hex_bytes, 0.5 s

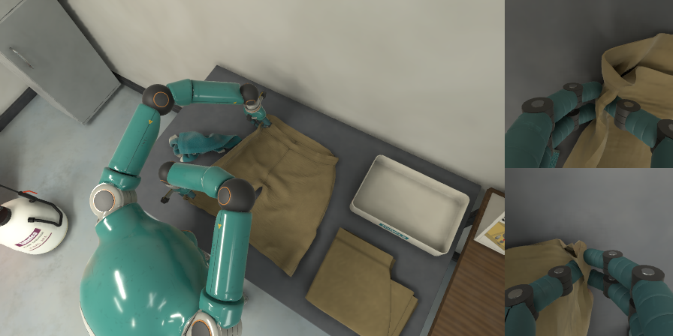R -370 1125 388, -11 99 7, -83 -13 54, 0, tips 0 -13 145, 12 3 146, -12 3 146. L -88 1135 675, 8 99 10, 84 -1 -54, 0, tips 0 20 143, 12 4 144, -12 2 144. Base. Camera 1170, -9 92 39, 99 10 0

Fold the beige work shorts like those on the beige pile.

8047575795FE7F180DFFF8008008008008008008008008008338E46457DD92C804FFF800800800800800800800800800800800800
